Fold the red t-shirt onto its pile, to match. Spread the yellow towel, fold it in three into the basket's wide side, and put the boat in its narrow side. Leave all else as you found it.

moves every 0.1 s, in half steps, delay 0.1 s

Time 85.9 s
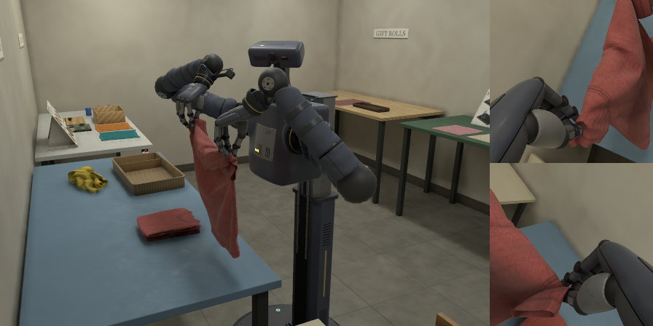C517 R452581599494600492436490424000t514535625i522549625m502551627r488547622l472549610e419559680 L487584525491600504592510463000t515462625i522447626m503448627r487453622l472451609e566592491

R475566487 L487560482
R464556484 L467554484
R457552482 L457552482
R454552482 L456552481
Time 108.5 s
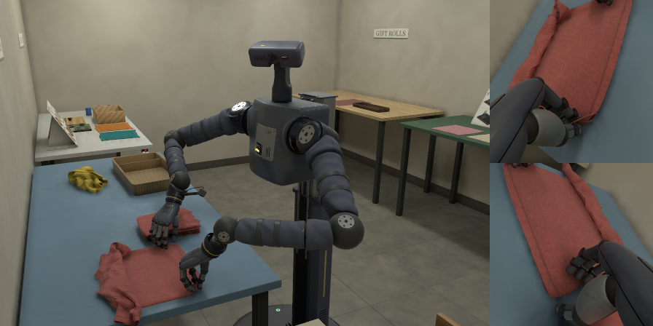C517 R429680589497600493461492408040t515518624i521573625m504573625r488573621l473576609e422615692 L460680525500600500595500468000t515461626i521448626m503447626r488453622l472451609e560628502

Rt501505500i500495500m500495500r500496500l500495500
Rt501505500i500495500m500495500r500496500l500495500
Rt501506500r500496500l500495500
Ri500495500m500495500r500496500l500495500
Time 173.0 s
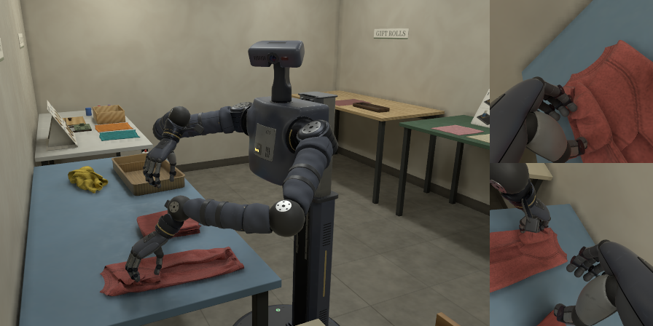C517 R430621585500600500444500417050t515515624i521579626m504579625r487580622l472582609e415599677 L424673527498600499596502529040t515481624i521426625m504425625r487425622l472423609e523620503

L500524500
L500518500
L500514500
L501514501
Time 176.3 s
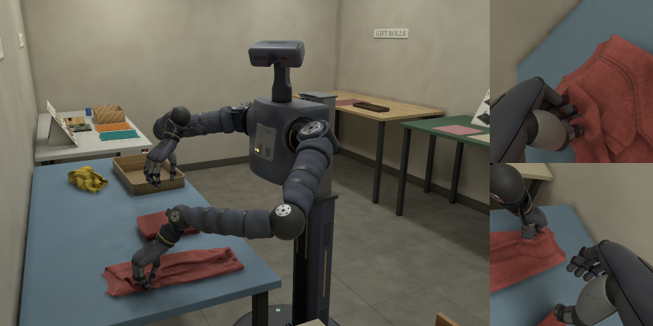C517 R430621585500600500444500417050t515515624i521579626m504579625r487580622l472582609e415599677 L423678527498600500595502530000t516462625i522445627m502450625r487452622l472451609e523622505

L501506501499500499500
L498498504493500495500
L495488507489500491500
L494480508486502488500
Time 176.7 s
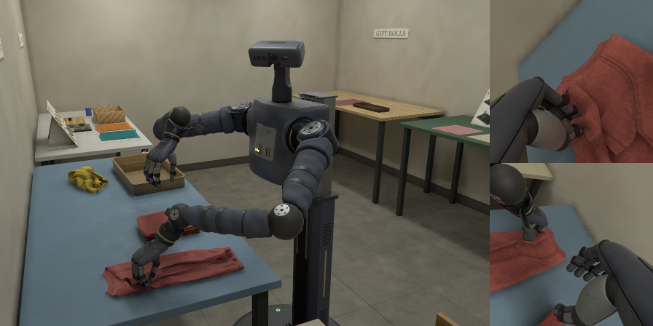C517 R430621585500600500444500417050t515514624i521579626m504579625r487580622l472582609e415599677 L423677528501600495595501530000t516462624i522445627m504449625r487452622l472451609e520621505

L492476510485502489500
L491478517483504491500
L486480526482508489500
L485484528478510488500
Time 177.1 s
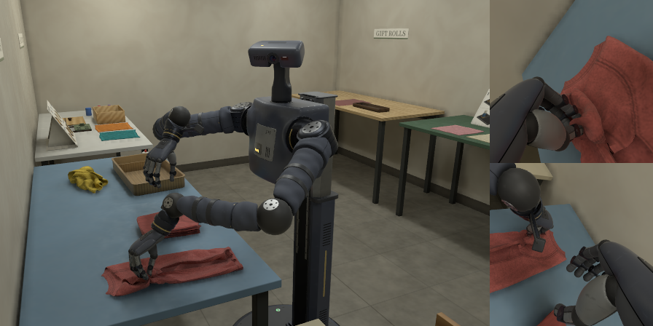C517 R430621585500600500444500417050t515515624i521579626m504579625r487580622l472582609e415599677 L421673531508598483596497526000t516462624i522445627m504449625r487452622l472451609e512619508

L482486527478510488500e451480523
L482496530481508488500
L480506534482506489500
L481512536483506491500
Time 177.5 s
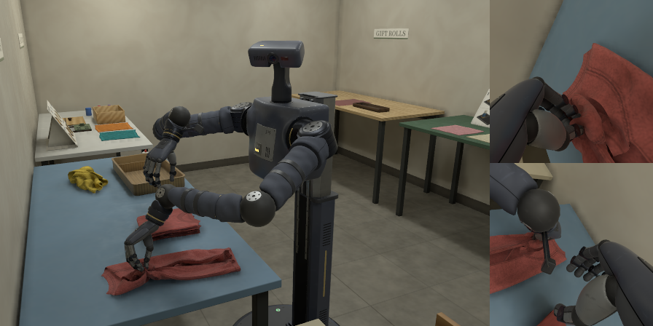C517 R430621585500600500444500417050t515515624i521579626m504579625r487580622l472582609e415599677 L417672537515593467597492521000t517462624i522445627m504449625r487452622l472451609e502616515

L483510535485506492500
L489506521492504494500
L498502507497502497500
hold
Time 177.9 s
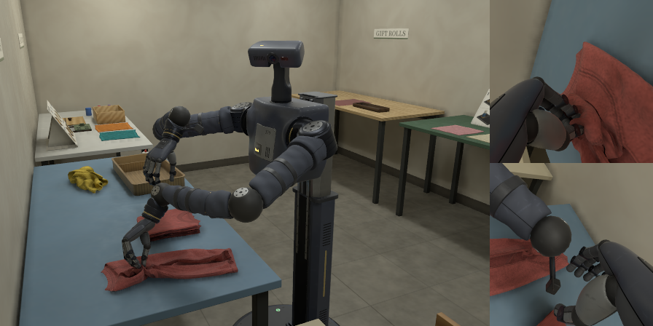C517 R430621585500600500444500417050t515515624i521579626m504579625r487580622l472582609e415599677 L415673542518590460598489519000t517462624i522445627m504450625r487452622l472451609e496616520

L501500499
hold
hold
hold
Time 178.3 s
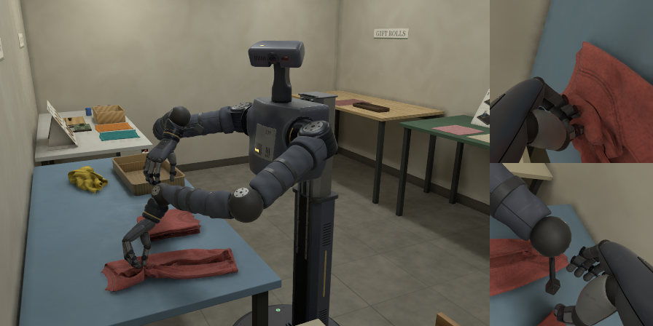C517 R430621585500600500444500417050t515515624i521579626m504579625r487580622l472582609e415599677 L415673542518590460598489519000t517462624i522445627m504450625r487452622l472451609e497616520

hold
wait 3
L508498485510498505500
L517498468519494512500
L520498460523492514500
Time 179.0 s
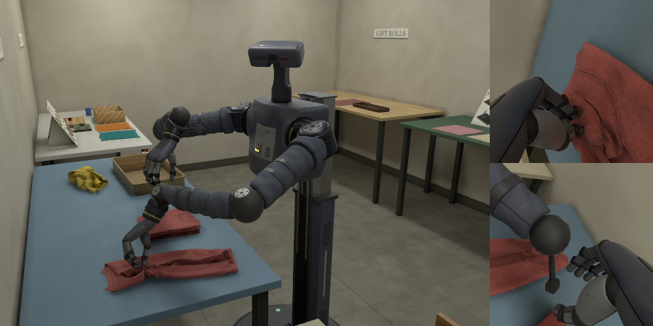C517 R430621585500600500443500417050t515515624i521579626m504579625r487580622l472582609e415599677 L416673540516592465598491520000t517462624i522445627m504450625r487452622l472451609e501617516

L520498460523492514500
L520502463523492514500e554502462
L521510467523492514500
L521512467522490515500t504462479
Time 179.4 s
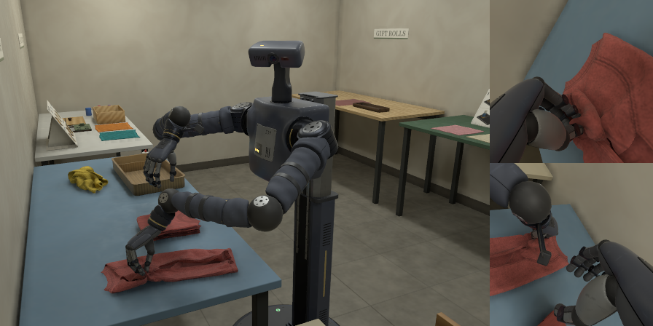C517 R430621585500600500444500417050t515515624i521579626m504579625r487580622l472582609e415599677 L420673532507598483597497525000t517461624i522444627m504450625r487452622l472451609e513618507

L521514467521490514500
L515514475517494509500
L508514488510498505500
L503514494506500503500
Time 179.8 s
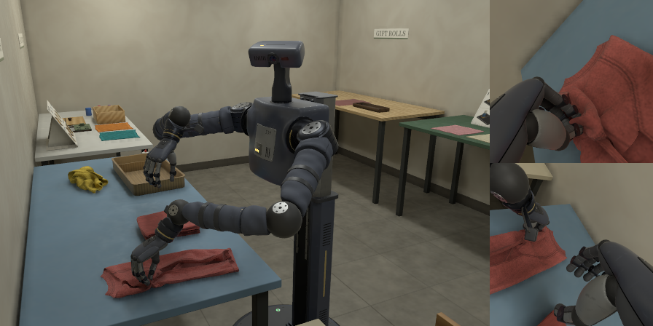C517 R430621585500600500444500417050t515515624i521579626m504579625r487580622l472582609e415599677 L424676527499600497595502530000t517461624i522444627m504450625r487452622l472451609e522621504

L502512496504500502500t504463480i496526488m501509495
L503508497t502476488i497516493m500501498r500493501l498494501
Lt499502498i498495498m500488500r499483501l498483502
Lt498521500i499483499m500476501r499477500l500475500
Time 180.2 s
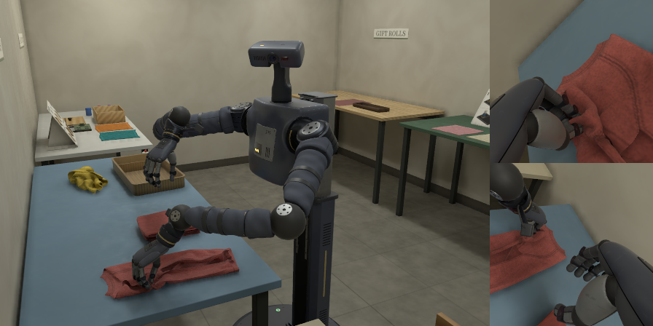C517 R430621585500600500444500417050t515515624i521579626m504579625r487580622l472582609e415599677 L424678526498600499595502530000t516460624i521443627m504449624r487449622l471448610e523621504

Lt499525501i500480499m501478501r500478499
Lt500525501i500481499m501480501r501487499l501490499
L500502500t500510500i500487498m501485499r501492499l501493499
Lt500501500i500492498m501489499r501497500
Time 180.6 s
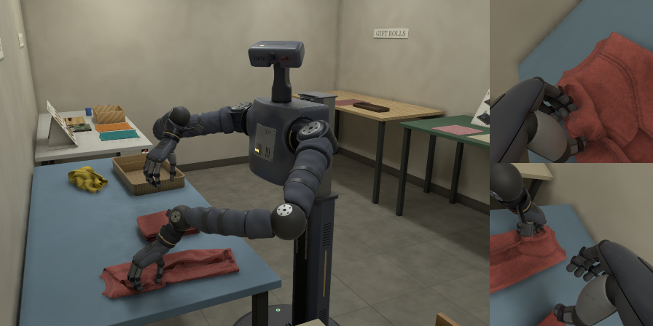C517 R430621585500600500444500417050t515515624i521579626m504579625r487580622l472582609e415599677 L424678526498600499595502530046t515484624i521423625m504424625r487426622l471426610e523622504

hold
Lt500494500i500498500m500495500l501499500
L499500501501500501500t501485498i500507501m499503501r500501500
Lt502473494i500515500m499509500
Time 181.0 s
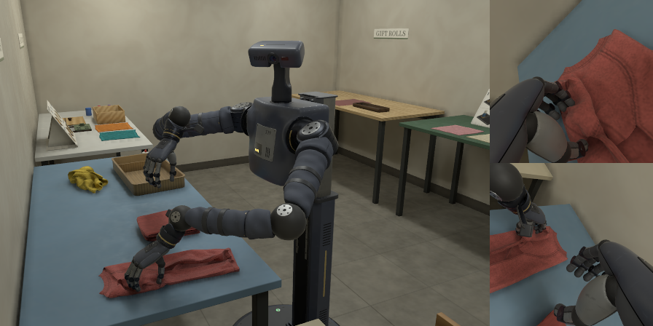C517 R430621585500600500444500417050t515515624i521579626m504579625r487580622l472582609e415599677 L424678526498600499595502530050t515481624i521417624m505416624r488423622l472422609e524622504

Lt504464487i499522498m500513499
Lt502475491m500510499r500503500l500503500
L501496499t501490496i500509498m500506499r500504500l500504500
L501480499t499506503i500502500m500501500r500502500l500502500
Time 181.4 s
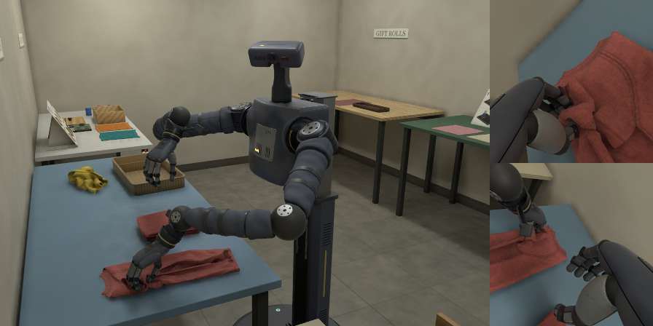C517 R430621585500600500444500417050t515515624i521579626m504579625r487580622l472582609e415599677 L424678526498600500595502530005t517451616i520433624m504428623r488425622l473423609e524622504

L501460499t498519507i500497501m500499501
L501450499t498532508i500488502m500492502r500493500l500493500
L502448496500502500500t498529506i501487502m500492502
L509450486500510497500
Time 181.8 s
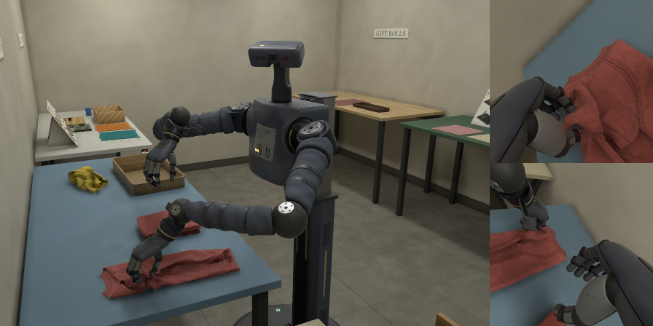C517 R430621585500600500444500417050t515515624i521579626m504579625r487580622l472582609e415599677 L424670526497600499595503530033t515473624i521427625m504425625r487424622l472421610e524618502

L520450477500520497500t500507500
L524452473501524499500e532460473
L523452471500526500500
L524452473500526500500
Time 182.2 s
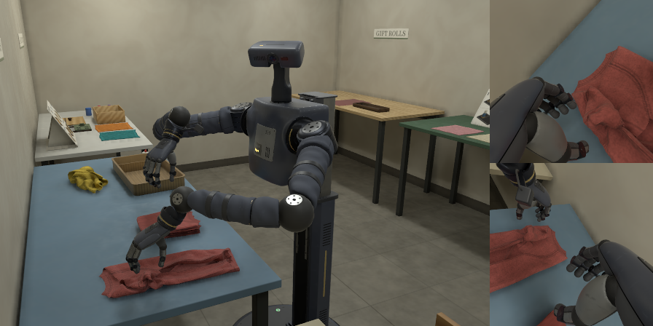C517 R430621585500600500444500417050t515515624i521579626m504579625r487580622l472582609e415599677 L428659521499600500599501515049t515485625i521421626m504421626r488420622l473418609e530610497

L524452473501524499500
L523450471500524497500
L521454473500524497500
L513474485501514499500
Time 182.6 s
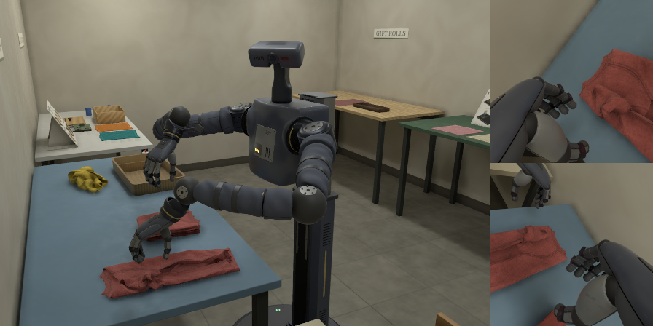C517 R430621585500600500444500417050t515515624i521579626m504579625r487580622l472582609e415599677 L433648515499600500600500496050t515485624i521421626m504421626r488420622l473418609e536604494

L504492496500504500500
hold
L500500500
L499502501500498500500t500501500
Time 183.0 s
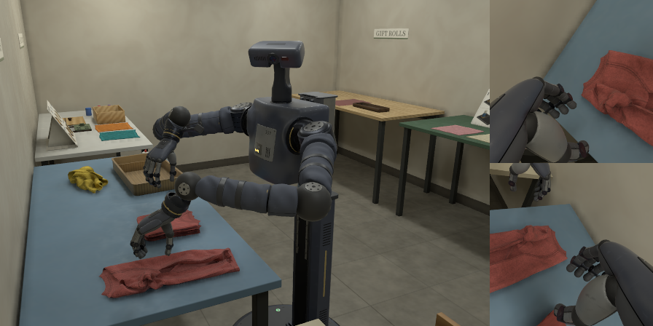C517 R430621585500600500444500417050t515515624i521579626m504579625r487580622l472582609e415599677 L435646513500600500600500492050t515485624i521421626m504421626r488420622l473418609e537604493

L491514511500490500500
L479530522500480500500
L475536526499474501500
L473536527500474503500i500499500m500499500r500499500l500499500
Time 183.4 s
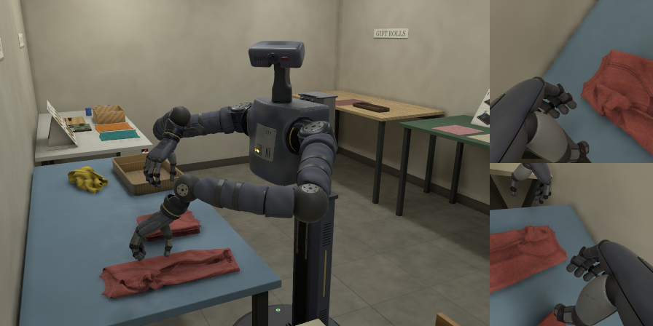C517 R430621585500600500444500417050t515515624i521579626m504579625r487580622l472582609e415599677 L432650516500600500600500503050t515486624i521421626m504421626r487420622l473418609e532606495

L476536527501474501500
L478536526500474500500
L478536526499474501500
L476534524499476501500
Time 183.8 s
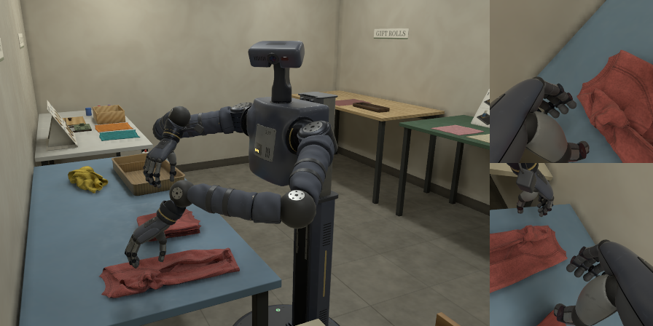C517 R430621585500600500444500417050t515515624i521579626m504579625r487580622l472582609e415599677 L426659522499600500597501522051t515486624i521420626m504420626r487420622l472417609e525612499

L485538516500484500500e477516516
L494542508
L500542503
L500542503
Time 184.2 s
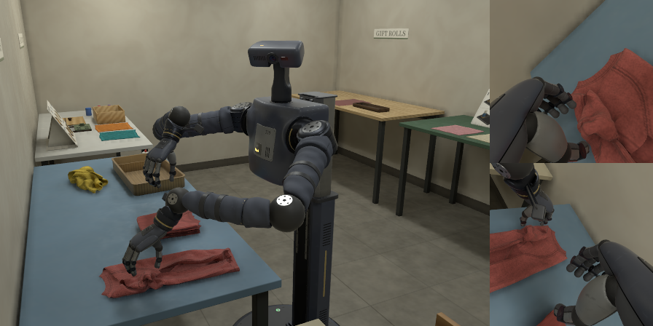C517 R430621585500600500444500417050t515515624i521579626m504579625r487580622l472582609e415599677 L423667525499600500595501532051t515486624i521420626m504420626r487420622l472417609e522616502

L499536501
L501528501
L501516499
L500504500
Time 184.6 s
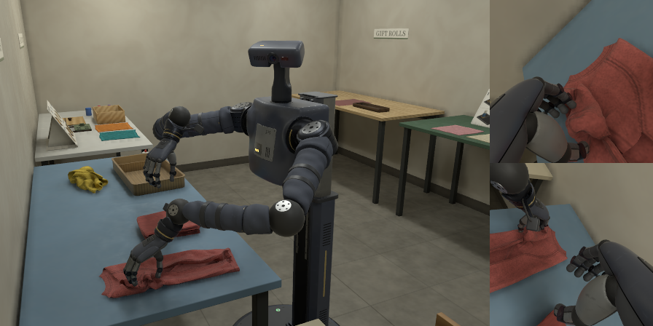C517 R430621585500600500444500417050t515515624i521579626m504579625r487580622l472582609e415599677 L423674525499600500595501532051t515486624i521420626m504420626r487420622l472417609e523619503

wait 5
L500498500
hold
hold
hold
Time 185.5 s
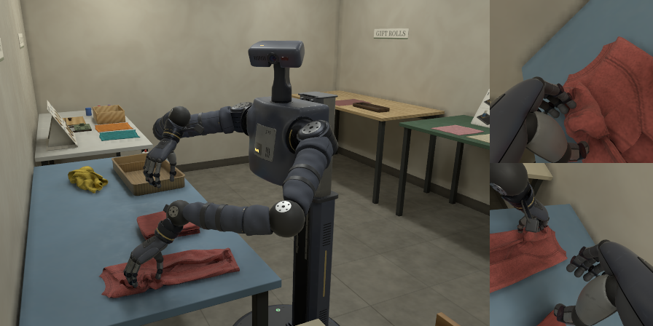C517 R430621585500600500444500417050t515515624i521579626m504579625r487580622l472582609e415599677 L423674525499600500595501532051t515486624i521420626m504420626r487420622l472417609e522619503

Lt500495500i500506500m500505500r500505500l500504500
hold
Lt500495500i500506500m500505500r500505500l500504500
Lt500496500i500507500m500506500r500505500l500504500
Lt500496500i500507500m500505500r500505500l500504500
